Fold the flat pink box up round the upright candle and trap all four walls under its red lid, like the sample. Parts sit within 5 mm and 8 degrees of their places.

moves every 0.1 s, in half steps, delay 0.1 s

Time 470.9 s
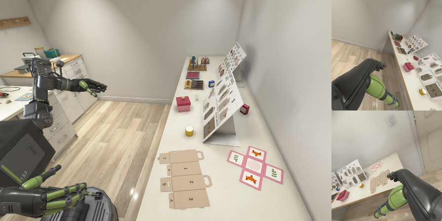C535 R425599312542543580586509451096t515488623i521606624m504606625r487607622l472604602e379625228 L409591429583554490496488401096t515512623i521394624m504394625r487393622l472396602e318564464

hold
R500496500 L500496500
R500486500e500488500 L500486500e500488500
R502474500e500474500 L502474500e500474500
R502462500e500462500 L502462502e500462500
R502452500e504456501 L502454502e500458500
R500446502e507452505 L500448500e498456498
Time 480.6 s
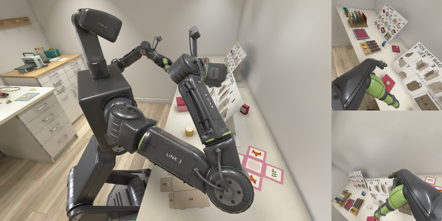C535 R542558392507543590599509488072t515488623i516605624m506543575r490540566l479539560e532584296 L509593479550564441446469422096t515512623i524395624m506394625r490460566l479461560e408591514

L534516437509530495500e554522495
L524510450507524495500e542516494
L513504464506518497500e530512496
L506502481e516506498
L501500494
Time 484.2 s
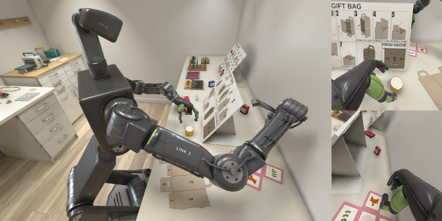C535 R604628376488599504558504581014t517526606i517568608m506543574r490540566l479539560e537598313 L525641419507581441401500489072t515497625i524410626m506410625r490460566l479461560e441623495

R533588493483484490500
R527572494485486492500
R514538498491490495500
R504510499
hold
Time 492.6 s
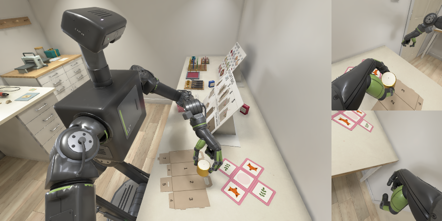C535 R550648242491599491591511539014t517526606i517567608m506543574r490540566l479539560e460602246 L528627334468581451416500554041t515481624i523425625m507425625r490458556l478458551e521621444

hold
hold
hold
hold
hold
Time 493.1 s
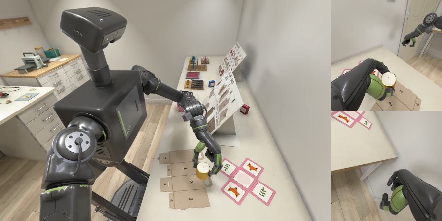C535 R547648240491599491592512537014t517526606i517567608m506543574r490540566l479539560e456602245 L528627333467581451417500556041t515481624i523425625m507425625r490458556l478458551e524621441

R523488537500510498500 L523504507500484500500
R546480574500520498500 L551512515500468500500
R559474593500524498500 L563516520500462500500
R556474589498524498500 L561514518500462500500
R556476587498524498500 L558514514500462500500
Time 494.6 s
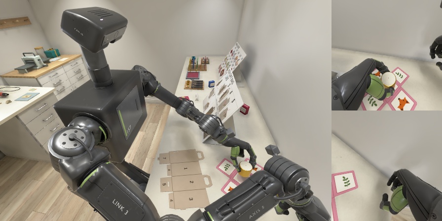C535 R588633299491599495598508480014t517526606i517567608m506543574r490540566l479539560e498603275 L572639340518581444405500470041t515481624i523425625m507425625r490458556l478458551e520627431

R544480573498520498500 L508552503
R524486545 L498536502
R506494513500504498500 Lt500483497i500508498m499509498r500499500
hold
hold
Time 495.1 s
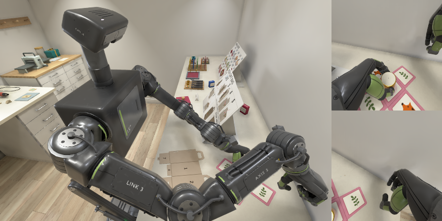C535 R596630311492600495595506469014t517526606i517567608m506543574r490540566l479539560e508598290 L575647341520581445406499465041t515481624i524426625m506425625r490458556l478458551e518630430

hold
hold
R498496502e503486494
Re504472485
Re504464481
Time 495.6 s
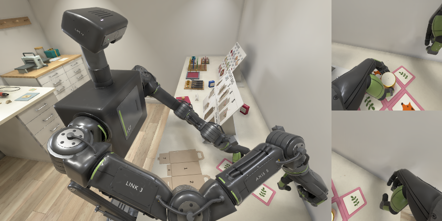C535 R596630311492600495595506469014t517526606i517567608m506543574r490540566l479539560e508597289 L575648341520581445406499465041t514481624i524426625m506425625r490457556l478458551e518631430

Re504464483 Lt502483497
Re502466486
Re502462488
Re503460490
hold
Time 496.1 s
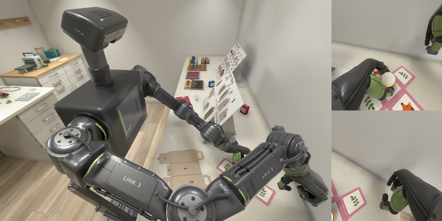C535 R596630311492600495595506469014t517526606i517567608m506543574r490540566l479539560e508587284 L575647341520581445406500465041t514482624i524426625m506425625r490457556l478458551e518630430

hold
hold
L495504495502500500500
L493510491504500501500
L493514493
L496512499t502487498i500506499m500506498
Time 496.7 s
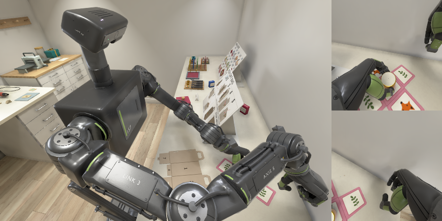C535 R596630311492600495595506469014t517526606i517567608m506543574r490540566l479539560e508584283 L574649340520582446406500465041t514482624i524426625m506425625r490457556l478458551e517631428

L496508501t501496500i500502500m500502500
Lt500501500i500499500m500499500
Lt499503500i500497500m500497500
Lt499505500i500495500m500495500
Lt500512500i499487500m500487500r500500503l501502502
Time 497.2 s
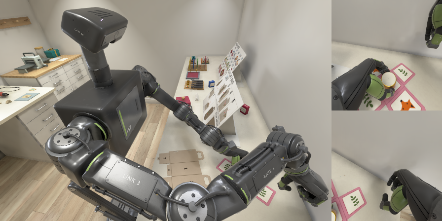C535 R596630311492600495595506469014t517526606i517567608m506543574r490540566l479539560e508585283 L574651340520582446406500465045t515484625i524424625m506423625r490457556l478458551e517631428

Lt500510500i499490500m500490500r500501504l501503504
Lt501506500r500503505l500501504
Lm500499500r500502506l500501503
hold
L498494502t500501500i500499500m500499500r500500504l500500502
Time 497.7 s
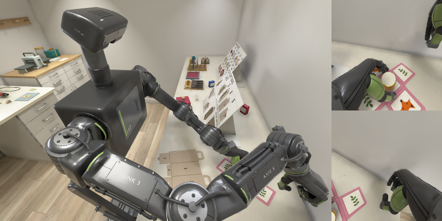C535 R596630311492600495595506469014t517526606i517567608m506543574r490540566l479539560e508585284 L574651340520582446406500465066t515494625i523413625m506412625r490460562l478460555e517631428

L495472511l500500502e509490509
L491450521502500500500r500500502e514482516
L486448528508506499500l501500502e517480522
R496502503 L482462531516516498500
R487532512e498514500 L483480524522522497500
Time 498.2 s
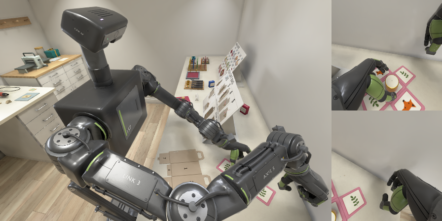C535 R596630311492600495595506469014t517526606i517567608m506543574r490540566l479539560e508584283 L572643344519583448406501466068t515495625i523412625m506411625r490460566l478461558e519629431

R479564521500502500500e494530501 L483494521526524497500l500500501
R475584524500504500500e493542505 L482500519526526497500
R475586524e495542509 L484502518526526497500
R482580517 L482502519526526497500
R491566507 L482502519526526498500
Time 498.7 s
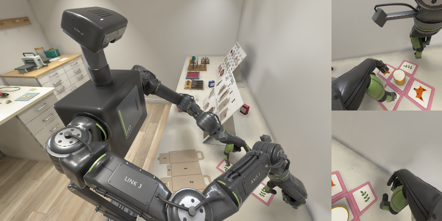C535 R591647316492600495594506467014t517526606i517567608m506543574r490540566l479539560e507592284 L568642350513593464401509489068t515495625i523412625m506411625r490460566l478461559e523623438

R496536503 L482502517526526497500
R498512500 L482502517526526497500
L482502517526526497500
L482502517526526497500
L482504517526526497500
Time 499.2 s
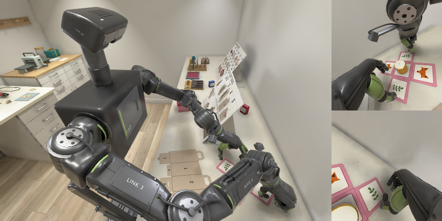C535 R590656317492600495594506467014t517526606i517567608m506543574r490540566l479539560e506597285 L563643356510598485402512516068t515495625i523412625m506411625r490460566l478461559e525618442

L482504517526526497500
L482504517524524499500
L484502514522520499500e511480507
L489500508514512498500
hold
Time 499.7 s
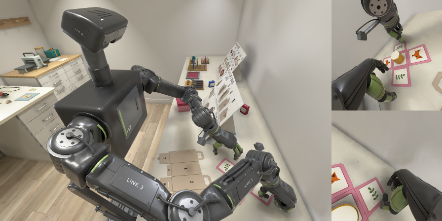C535 R590656317492600495594506467014t517526606i517567608m506543574r490540566l479539560e506597285 L559645361511599506409508540068t515495625i523412625m506411625r490460566l478461559e528614445

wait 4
R498498498 L498498498
hold
L498498498
hold
hold
hold
Lt500502500i499497501m500505499
Lt500507500i497491501m499522490
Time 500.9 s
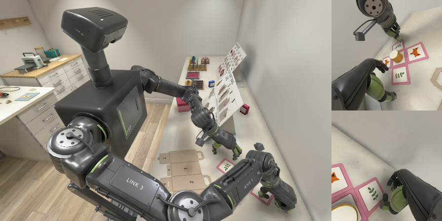C535 R590656317492600495594506467014t517526606i517567608m506543574r490540566l479539560e506597285 L559645361512599508409508541068t515495625i523412625m506412625r490460566l478461559e528613444

Lt500513500i494486500m499541469
Lt500515499i493487498m500536458
Li495492498m501522461
hold
Lt500502499m501502491
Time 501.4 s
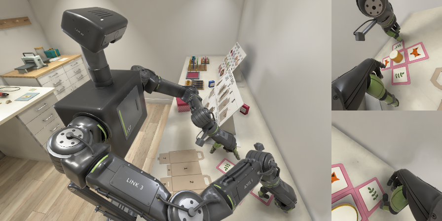C535 R590656317492600495594506467014t517526606i517567608m506543574r490540566l479539560e506597285 L559645361512599508409508541070t515511623i516395624m506455580r490460566l478461559e528613444

Lm500500497
Lt500490501i499505501
L498500500t500485500i499511501m500500499
L498502500t500484497i500512501
L498504500t500487491i500513495
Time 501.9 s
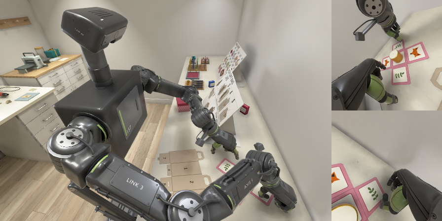C535 R590656317492600495594506467014t517526606i517567608m506543574r490540566l479539560e506597285 L559646361512599508409508541055t515500624i515403625m506456574r490460566l478461559e528613444

L498504500t501487484i500513488
L498506500t501489486i501513483
L498506498t501488491i501510487
L498506498t501489496i502510493
L498506500t500494499i501510499
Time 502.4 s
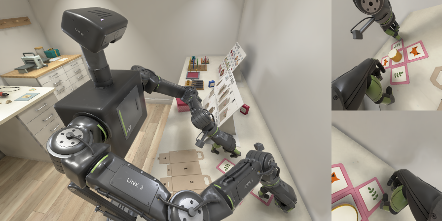C535 R590656317492600495594506467014t517526606i517567608m506543574r490540566l479539560e506597285 L559647361512599508409508541026t516481607i516423608m506456574r490460566l478461559e528614444

L498506500t500498500i501505500
L498506500t500501500i500504500
L498506500
L498506500t500498500i500502500
L498504500t500500499
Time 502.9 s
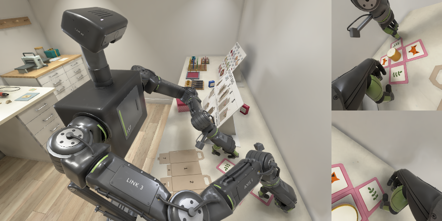C535 R590656317492600495594506467014t517526606i517567608m506543574r490540566l479539560e506597285 L559650361512599508409508541018t517477606i517432608m506456574r490460566l478461559e527615445

L498504500t500495498i501505498m500500498r500500498l501500499
L498504500t500498499i500502499m499500500r500500499l501500500
L498504500t501494499i501506498m500500498r500500498l501500499
L498504500t500500501i499497501m500500501r500500501l500500501
L498504500
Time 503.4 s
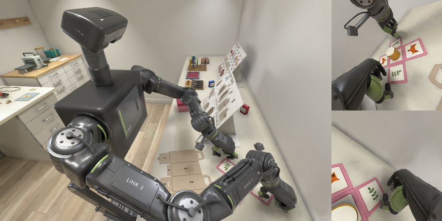C535 R590656317492600495594506467014t517526606i517567608m506543574r490540566l479539560e506597285 L559651361512599508409508541011t517472605i518436606m506457573r490460565l479461559e526616445

L498502500t500502501i499496501
L498502498m500500501
hold
hold
hold
R497508505500498500500 L500520500
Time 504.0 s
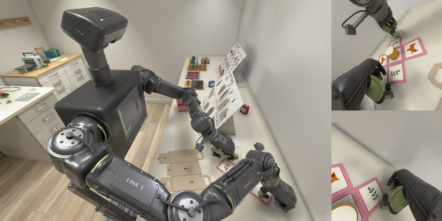C535 R590656317492600495594506467014t517526606i517567608m506543574r490540566l479539560e506597285 L559652361512599508409508541014t517474606i517432608m506457574r490460566l479461560e526616445

R495520509500496500500 L502542500
R495522507 L500540500
R498514502 L500520500
R498506500 L498508498
Ri500501501
